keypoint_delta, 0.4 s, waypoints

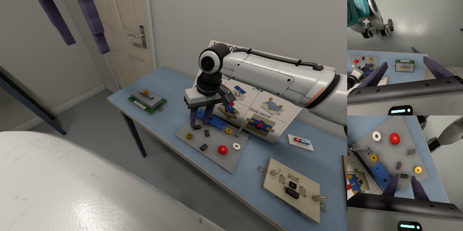R 103 391 303, 0 100 0, -97 0 -26, 44. L -241 115 364, 0 100 0, -89 0 45, 128. Base. Camera 445, 0 75 66, 100 0 0

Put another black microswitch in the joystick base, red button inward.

R501531501 L500500500
